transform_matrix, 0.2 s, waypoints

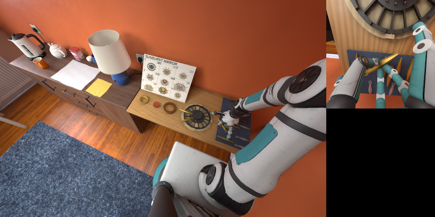R 464 -53 63, 0 -1 -100, 68 -73 0, 14, tips 0 -16 147, 102 -33 137, 9 12 147, -9 12 147, -102 -33 138. Base. Camera 3 213 830, 46 20 -87, 40 -91 0
matrix: 0.732 0.682 -0.003 0.464 0.682 -0.732 -0.007 -0.053 -0.007 0.004 -1.000 0.063; gripper: 0.014; thumb: 0.000 -0.016 0.147; index: 0.102 -0.033 0.137; middle: 0.009 0.012 0.147; ring: -0.009 0.012 0.147; little: -0.102 -0.033 0.138
base: 0.000 0.000 0.000

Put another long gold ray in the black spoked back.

matrix: 0.927 0.374 0.002 0.484 0.374 -0.927 -0.005 -0.025 0.000 0.005 -1.000 0.063; gripper: 0.000; thumb: 0.000 -0.013 0.145; index: 0.102 -0.033 0.138; middle: 0.008 0.008 0.145; ring: -0.009 0.010 0.146
base: 0.000 0.000 0.001
